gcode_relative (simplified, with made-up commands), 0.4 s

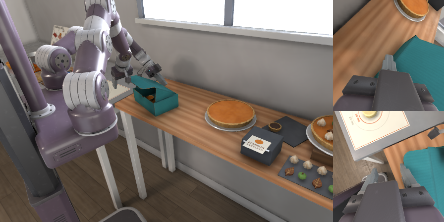R 346 265 163, 2 50 -87, 100 -1 1, 64. L 594 234 84, 24 -66 -71, -83 -52 20, 0. Base. Camera -82 -809 675, 46 71 -53, 81 -58 -9

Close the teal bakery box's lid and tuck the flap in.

T1 G91 G1 X-0.1 Y0.3 Z-17.2 A0.0 B0.0 C0.0 S65.7
T2 G91 G1 X0.4 Y0.0 Z-0.3 A0.0 B0.0 C0.0 S4.9
